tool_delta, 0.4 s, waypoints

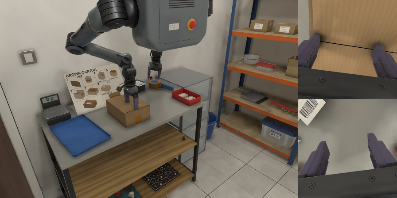R 18 558 1520, -15 98 14, 97 12 20, 70. L -131 597 1154, 0 100 0, -59 0 80, 94. Base. Camera 714, -2 44 90, 100 3 0

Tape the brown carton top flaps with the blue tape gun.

R576582535503512452500 L500499502500500500501 B500500500
